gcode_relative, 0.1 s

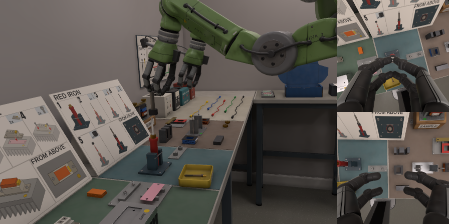R 511 -195 235, 30 0 -96, 0 -100 0, 45, tips 18 -31 130, 18 31 131, -18 30 131, -18 -30 130. L 535 61 265, 32 -10 -94, -28 -96 0, 1, tips 18 7 147, 18 -9 147, -18 -5 145, -18 5 145. Base. Camera 211 882 382, 33 -92 -21, -95 -32 -6

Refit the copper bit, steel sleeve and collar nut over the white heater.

T1 G91 G1 X0.4 Y-0.2 Z-0.2 A0.0 B0.0 C0.0 S45.4
T2 G91 G1 X1.1 Y-0.2 Z-9.3 A0.0 B-0.2 C-0.4 S0.0
